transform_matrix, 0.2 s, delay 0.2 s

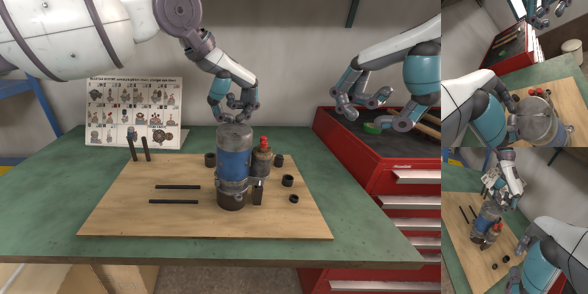R 569 -240 298, 0 0 -100, 85 53 0, 12, tips 24 36 134, 26 81 136, 9 54 93. L 701 -21 241, 1 1 -100, -41 91 1, 0, tips 24 -46 133, 28 -69 136, 9 -54 87. Base. Camera 257 2 436, 86 2 -52, 2 -100 0
right matrix: -0.534 0.846 0.003 0.569 0.846 0.534 0.000 -0.240 -0.002 0.003 -1.000 0.298; gripper: 0.012; thumb: 0.024 0.036 0.134; index: 0.026 0.081 0.136; middle: 0.009 0.054 0.093
left matrix: -0.912 -0.409 0.010 0.701 -0.409 0.912 0.012 -0.021 -0.014 0.006 -1.000 0.241; gripper: 0.000; thumb: 0.024 -0.046 0.133; index: 0.028 -0.069 0.136; middle: 0.009 -0.054 0.087
base: 0.000 0.000 0.000

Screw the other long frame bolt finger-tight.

right matrix: -0.534 0.846 0.003 0.569 0.846 0.534 0.000 -0.240 -0.001 0.003 -1.000 0.298; thumb: 0.024 0.035 0.133
left matrix: -0.964 0.265 0.006 0.700 0.265 0.964 0.005 -0.023 -0.005 0.006 -1.000 0.239; thumb: 0.025 -0.052 0.130; index: 0.029 -0.061 0.132; middle: 0.009 -0.054 0.080
